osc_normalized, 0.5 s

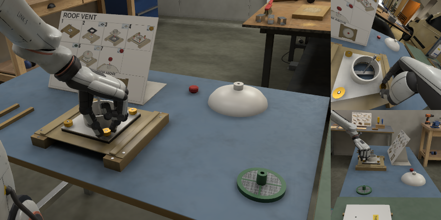R 507 156 71, -3 1 -100, 82 -57 -3, 7, tips 19 46 176, 25 84 178, 10 63 99, -14 59 88, -31 57 79. Base. Camera -95 -347 526, 78 42 -47, 46 -89 -4

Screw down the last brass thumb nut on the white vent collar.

[0.000, 0.000, 0.000, 0.000, 0.000, 0.000, 0.78, -0.028, -0.119, 0.020, -0.002, 0.119, 0.026, 0.000, 0.000, 0.000, 0.000, 0.000, 0.000, 0.000, 0.000, 0.000, 0.000, 0.000, 0.000]
